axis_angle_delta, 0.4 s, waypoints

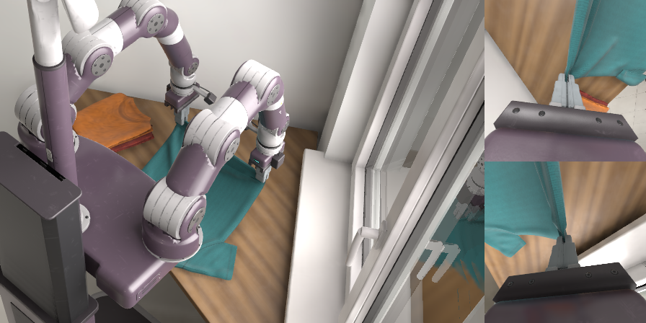R 488 -152 139, 2 0 -100, 100 1 2, 4. L 494 147 140, 3 0 -100, -100 0 -3, 5. Base. Camera -592 -696 1604, 56 32 -76, 61 -78 12

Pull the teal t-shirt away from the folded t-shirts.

right position: 5.3 0.0 -6.9; rotation: -0.07 1.00 -0.01 1.2; gripper: 0.0
left position: 5.2 0.0 -7.0; rotation: 0.32 0.94 0.08 1.1; gripper: 0.7
base: 0.0 0.0 0.0
